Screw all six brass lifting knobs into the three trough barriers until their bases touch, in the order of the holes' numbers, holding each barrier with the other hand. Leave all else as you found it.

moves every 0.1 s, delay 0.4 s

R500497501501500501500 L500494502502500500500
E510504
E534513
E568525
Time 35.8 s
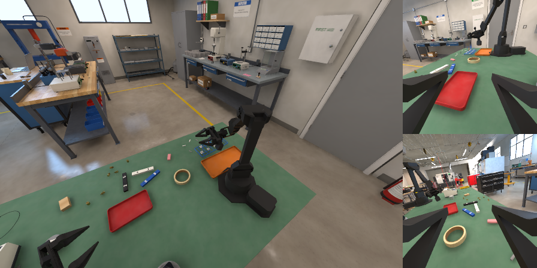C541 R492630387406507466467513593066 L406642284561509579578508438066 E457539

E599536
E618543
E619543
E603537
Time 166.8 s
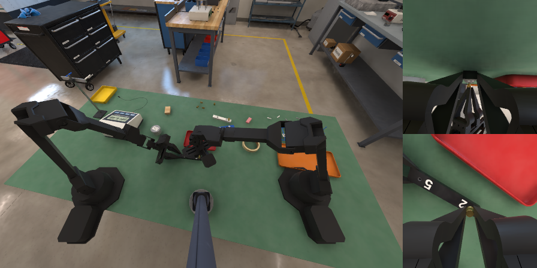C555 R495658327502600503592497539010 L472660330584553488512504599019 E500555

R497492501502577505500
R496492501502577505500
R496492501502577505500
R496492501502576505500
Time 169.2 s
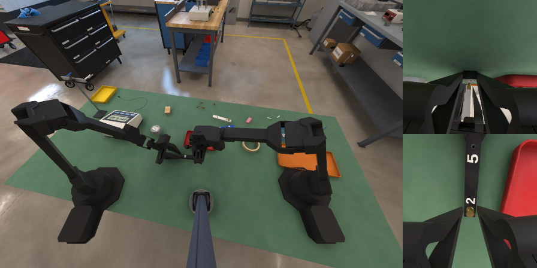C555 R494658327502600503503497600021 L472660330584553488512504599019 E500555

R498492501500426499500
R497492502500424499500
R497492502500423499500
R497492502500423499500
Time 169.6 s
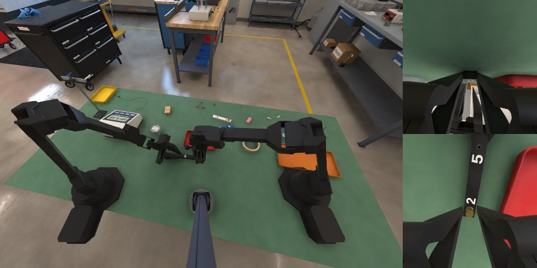C555 R494658327502600503482497598021 L472660330584553488512504599019 E500555

R497492502500423499500
R497492502500423499500
R497492502500423499500
R497492502500423499500
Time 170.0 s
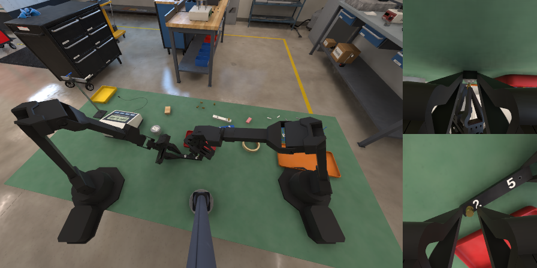C555 R495658327502600503413500549021 L472660330584553488512504599019 E500555

R497492501500423499500
R497492501500423499500
R496492501500423499500
R496491501500423499500
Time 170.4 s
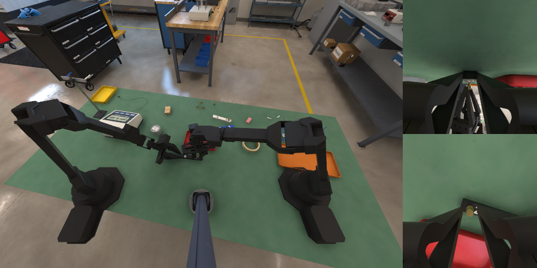C555 R495658327502600503407503463021 L472660330584553488512504599019 E500555

R496491501500423499500
R496491501500423499500
R496491501500423499500
R496491501500423499500
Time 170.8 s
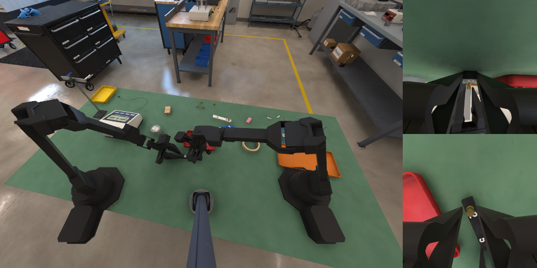C555 R495658327502600504471504404021 L472660330584553488512504599019 E500555

R496491500500423500500
R496491500500423500500
R496491500500423500500
R497491500500423499500
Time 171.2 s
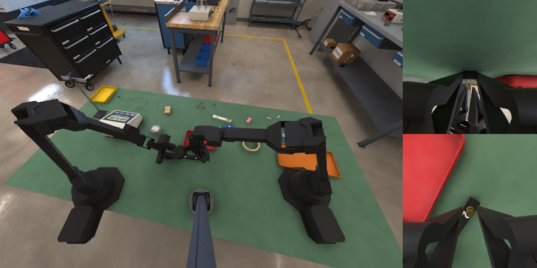C555 R495658327502600504557502418021 L472660330584553488512504599019 E500555

R497490500500423499500
R497490500499423499500
R497490500499427499500
R497490501500448500500
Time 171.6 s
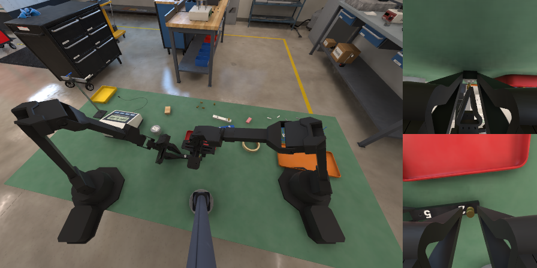C555 R495658327502600504600499493021 L472660330584553488512504599019 E500555

hold
hold
hold
R496490502501499503479
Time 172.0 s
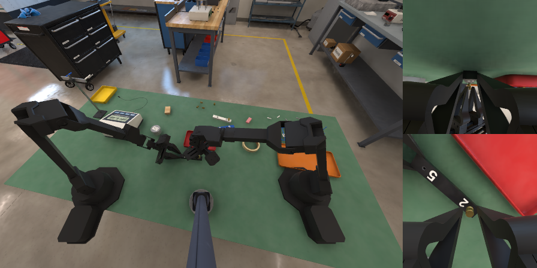C555 R495658327502600503568496573021 L472660330584553488512504599019 E500555

hold
hold
hold
R496490501501513503500
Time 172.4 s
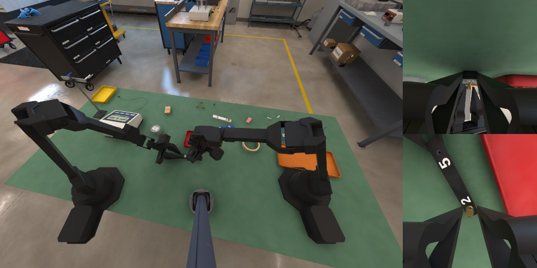C555 R495658327502600503549496587021 L472660330584553488512504599019 E500555

R496490501501536504500
R496490501501559505500
R496490501502571505500
R496490501502575505500
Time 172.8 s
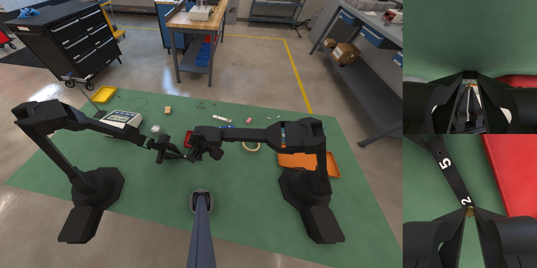C555 R495658327502600503549496587011 L472660330584553488512504599019 E500555

R496491502502577505500
R496491502502577505500
R496491502502577505500
R496491502502576505500
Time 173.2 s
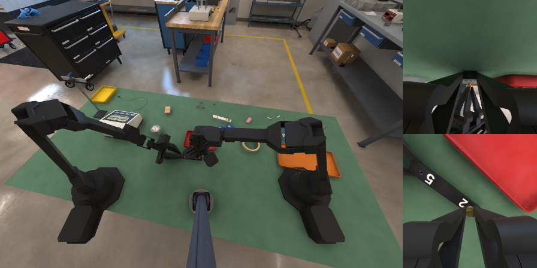C555 R495658327502600503587497549011 L472660330584553488512504599019 E500555

R496491502502577505500
R497491502502577505500
R497491502502577505500
R497491502502577505500
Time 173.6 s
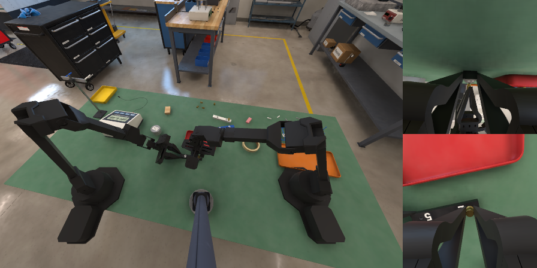C555 R495658327502600503593499463011 L472660330584553488512504599019 E500555

R497491502502577505500
R497491502502576505500
R497491502501576505500
R497491501501576505500
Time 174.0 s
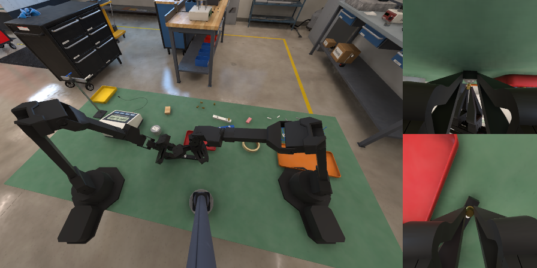C555 R495658327502600503529503404011 L472660330584553488512504599019 E500555

R497491501501577505500
R496491501501578505500
R496491501501578505500
R496491501501577505500
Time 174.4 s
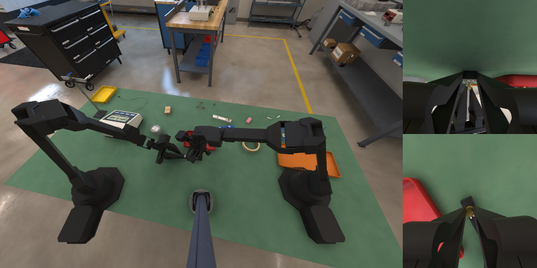C555 R495658327502600504443504418011 L472660330584553488512504599019 E500555

R496491501501577505500
R496491501501577505500
R496491501501577505500
R496491501501577505500
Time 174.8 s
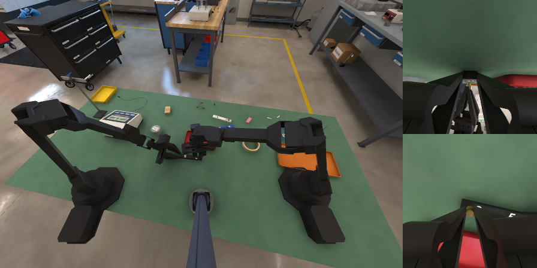C555 R495658327502600503400502493011 L472660330584553488512504599019 E500555

R496491501502577505500
R496491501501564505510
R496491501501540504500
hold
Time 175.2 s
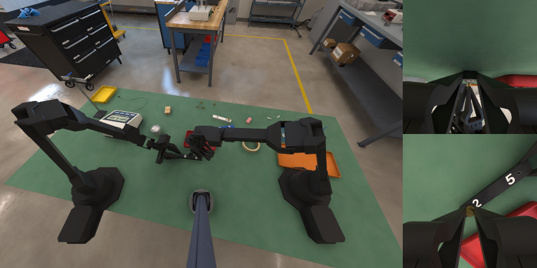C555 R495658327502600503432499574011 L472660330584553488512504599019 E500555

hold
R496491501501488502500
R497491501500464501500
R497491501500441500500
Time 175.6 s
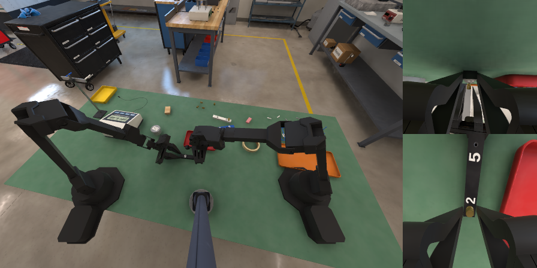C555 R495658327502600503501497600021 L472660330584553488512504599019 E500555

R497491501500428499500
R497490502500424499500
R496490501500423499500
R496490501500423500500
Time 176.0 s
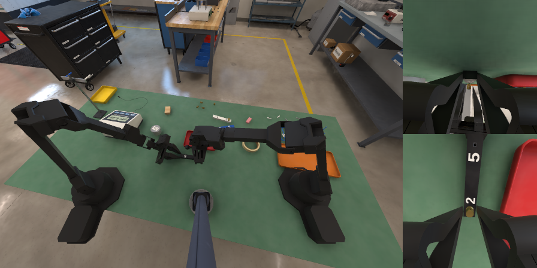C555 R495658327502600503491497600021 L472660330584553488512504599019 E500555

R495490502500423500500
R495490502500423500500
R495490502500423500500
R495490501500423500500
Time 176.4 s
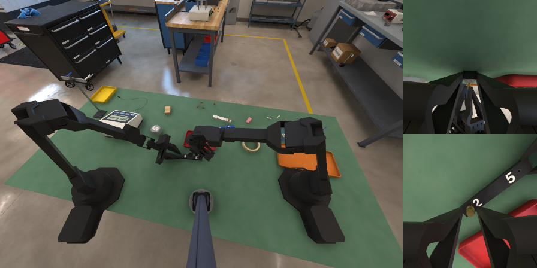C555 R495658327503600503419500559021 L472660330584553488512504599019 E500555

R495490501500423500500
R495490501500423500500
R495490501500423500500
R495491501500423500500
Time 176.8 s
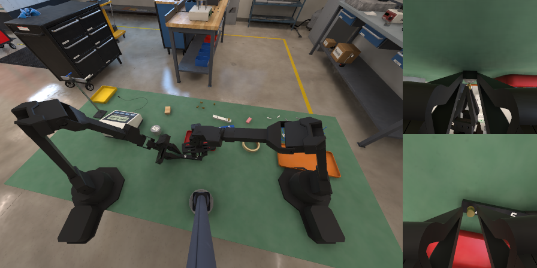C555 R495658327503600503404503474021 L472660330584553488512504599019 E500555

R495491501500423500500
R495491501500423500500
R496491501500423499500
R496491501500423499500
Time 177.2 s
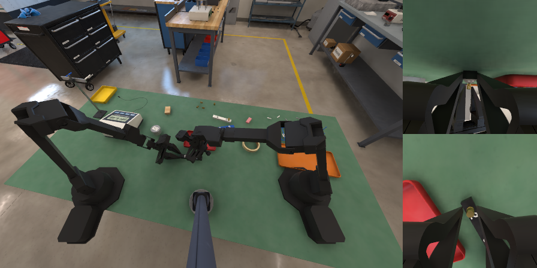C555 R495658327503600503460504408021 L472660330584553488512504599019 E500555

R496491501500423500500
R495491501500423500500
R495490501500423500500
R496490501500423500500
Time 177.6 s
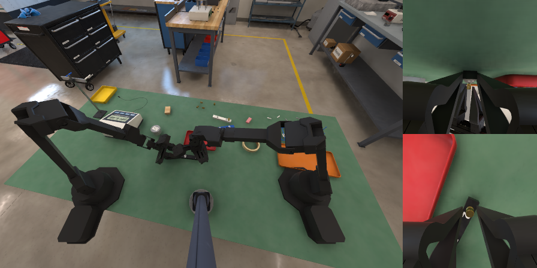C555 R495658327502600503547502412021 L472660330584553488512504599019 E500555

R496490501500423499500
R496490501500423500500
R496491500500423499500
R496491500500436500500
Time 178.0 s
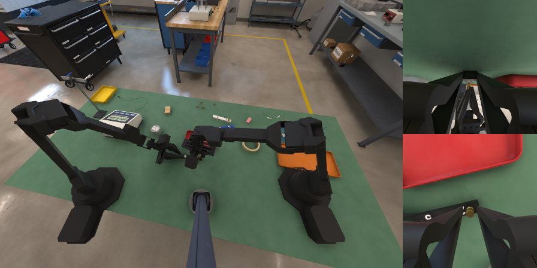C555 R495658327502600503598499482021 L472660330584553488512504599019 E500555

R496491500500460501500
hold
hold
R496491501501498502479
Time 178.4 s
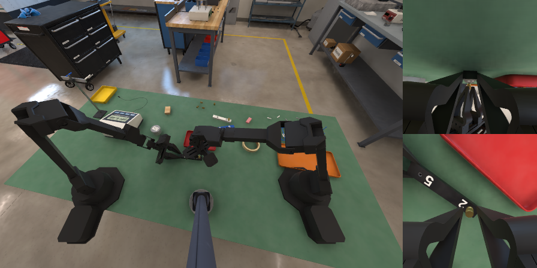C555 R495658327502600504576496565021 L472660330584553488512504599019 E500555

hold
hold
hold
R497491501501503503500
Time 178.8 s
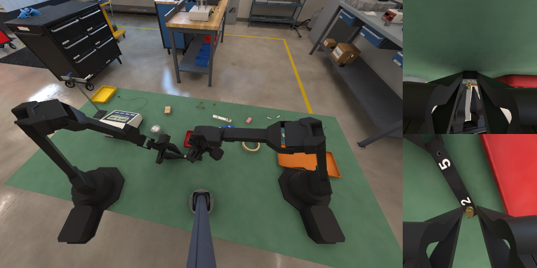C555 R495658327502600503549496587021 L472660330584553488512504599019 E500555

R496491501501524503500
R496491501501549504500
R496491501501567505500
R496491501502574505500
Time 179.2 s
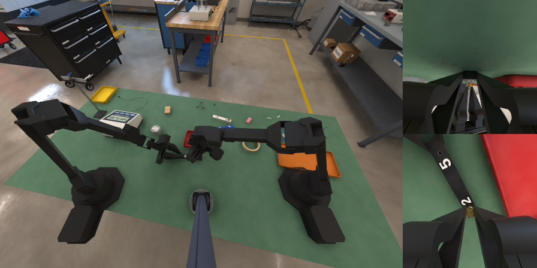C555 R495658327502600503549496587011 L472660330584553488512504599019 E500555

R496491501502576505500
R496491501502577505500
R496491500502577505500
R496491500502576505500
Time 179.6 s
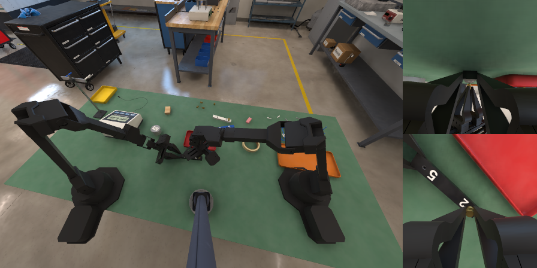C555 R495658327502600503581496558011 L472660330584553488512504599019 E500555

R496492500502576505500
R496492501502576505500
R496492501502576505500
R496492501502577505500
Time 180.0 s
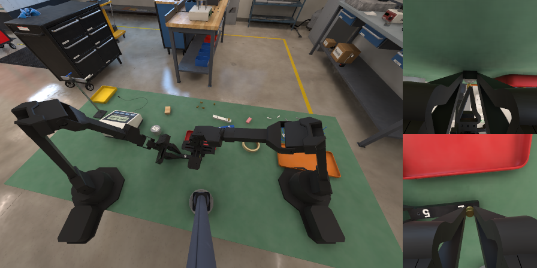C555 R495658327502600503596499473011 L472660330584553488512504599019 E500555

R496492501502577505500
R496492501502577505500
R496492501502577505500
R496492501502577505500
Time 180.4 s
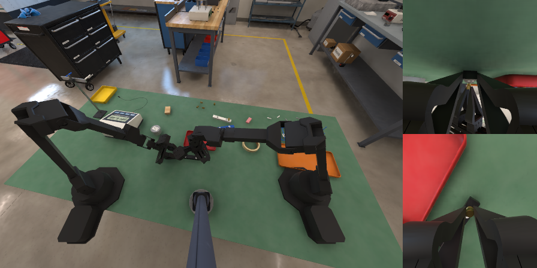C555 R495658327502600504540502408011 L472660330584553488512504599019 E500555

R496492501501577505500
R496492501501577505500
R496492501501577505500
R496492501501577505500
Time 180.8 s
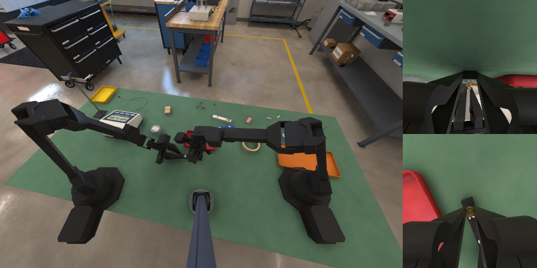C555 R495658327502600504453504412011 L472660330584553488512504599019 E500555

R496492501502577505500
R496492501502577505500
R496492501502577505500
R496492501501576505500
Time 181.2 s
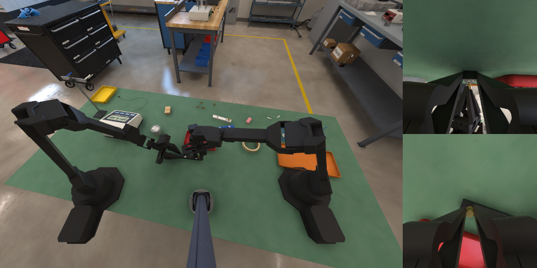C555 R495658327502600503402503482011 L472660330584553488512504599019 E500555

R496492501501576505500
R496491501501572505510
R496491501501553504500
hold
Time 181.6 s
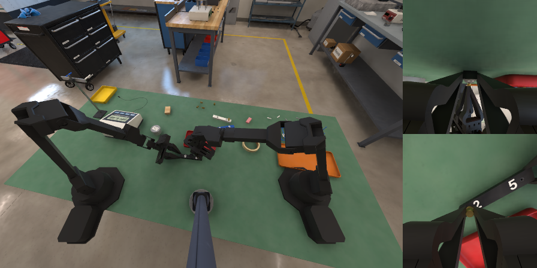C555 R495658327502600503425500566011 L472660330584553488512504599019 E500555

hold
R496491502501499502500
R496491502501477502500
R496491502500452501500
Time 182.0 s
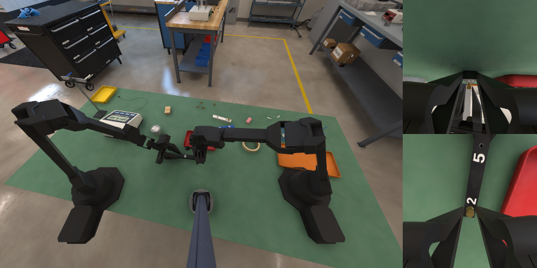C555 R495658326502600503496497600021 L472660330584553488512504599019 E500555

R496491501500433500500
R496491501500426499500
R496491501500424499500
R496491501500423499500
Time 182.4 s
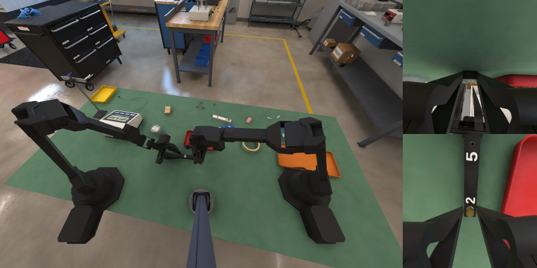C555 R495658326502600503498497600021 L472660330584553488512504599019 E500555

R495492501500423500500
R495492501500423500500
R495492501500423500500
R496492501500423499500
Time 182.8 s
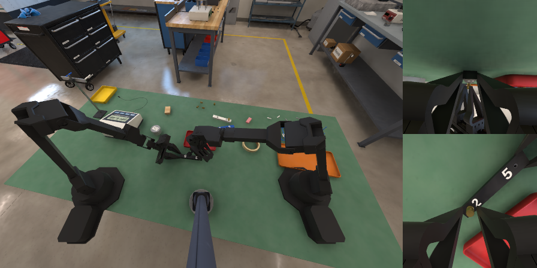C555 R495658327503600503426500567021 L472660330584553488512504599019 E500555

R496492501500423499500
R496492501500423499500
R496492501500423499500
R496491501500423499500
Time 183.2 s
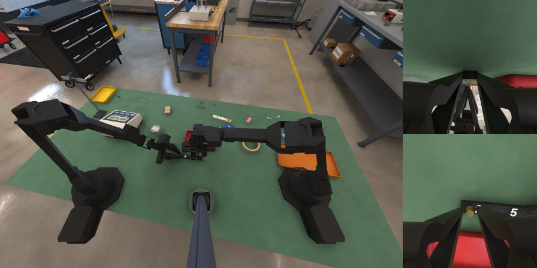C555 R495658327502600503401503484021 L472660330584553488512504599019 E500555

R495491501500423499500
R495491500500423499500
R495491501500423499500
R495491501500422500500
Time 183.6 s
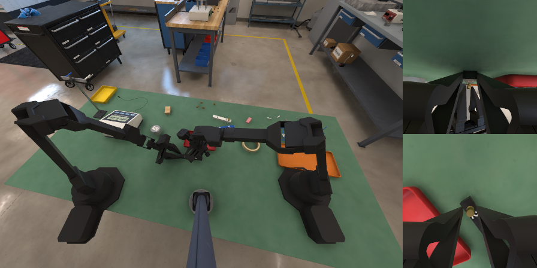C555 R495658327502600504450504413021 L472660330584553488512504599019 E500555

R495491500500422500500
R495491500499423500500
R496491500499423499500
R497492500500423499500
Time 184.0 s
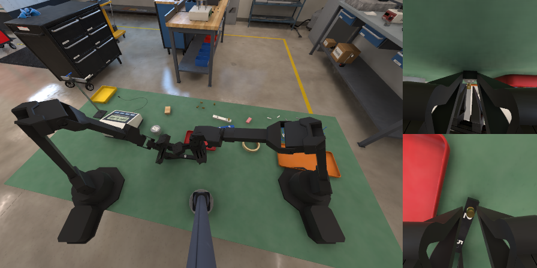C555 R495658327503600504536503407021 L472660330584553488512504599019 E500555

R497491500500423499500
R496491501500423499500
R497491500500423499500
R497491500500427499500
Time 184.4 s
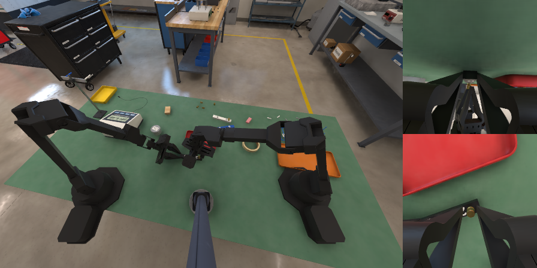C555 R495658327502600504596499471021 L472660330584553488512504599019 E500555

R496491500500448500500
R496491500500471501500
hold
hold
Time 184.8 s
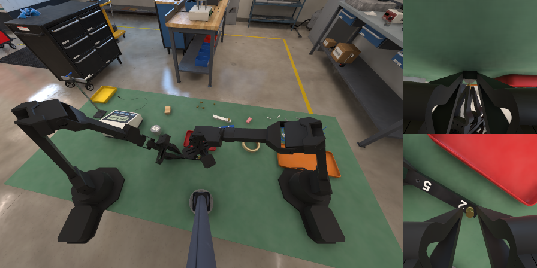C555 R495658327502600504582496557021 L472660330584553488512504599019 E500555

R496491500501499503479
hold
hold
hold
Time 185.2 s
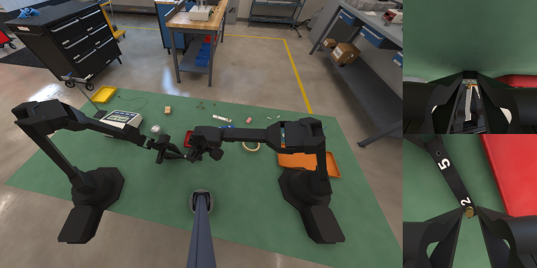C555 R495658327502600503549496587021 L472660330584553488512504599019 E500555

R497491500500504502500
R497491500501524503500
R497491500501549504500
R497491500501567505500
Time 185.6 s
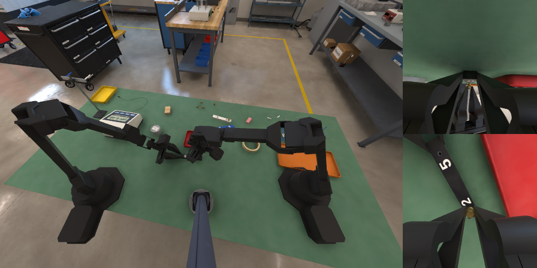C555 R495658327502600504549496587011 L472660330584553488512504599019 E500555

R497491500501574505500
R497492500501576505500
R496492500501576505500
R496492500502577505500
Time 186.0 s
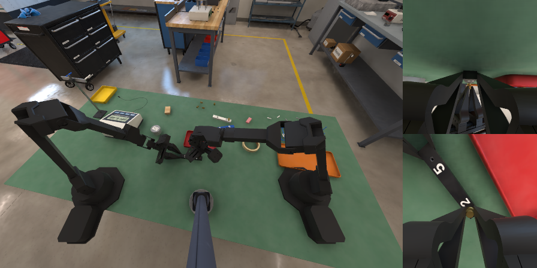C555 R495658327502600504568496573011 L472660330584553488512504599019 E500555

R496492500502577505500
R496492500502577505500
R496492500502577505500
R495492500502576505500
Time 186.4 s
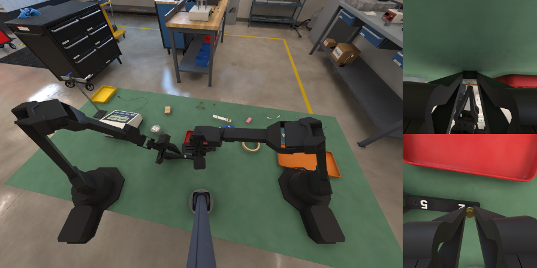C555 R495658327502600504600498496011 L472660330584553488512504599019 E500555

R495492500502576505500
R495492501502576505500
R495492501502577505500
R495492501502577505500
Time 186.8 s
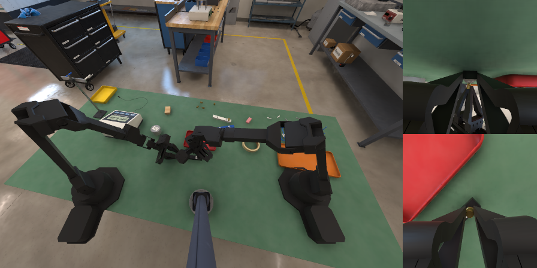C555 R495658327503600503558501419011 L472660330584553488512504599019 E500555

R495492502502577505500
R495492502502577505500
R495492502502577505500
R496492502502577505500
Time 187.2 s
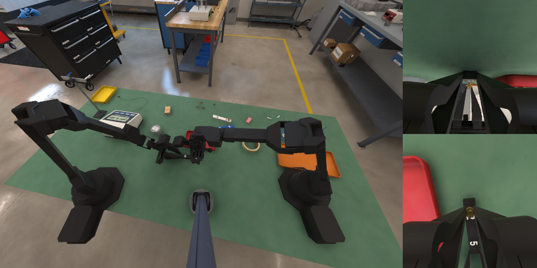C555 R495658327503600503474504404011 L472660330584553488512504599019 E500555

R496492502502576505500
R496492502502577505500
R496492502502577505500
R497492502502577505500
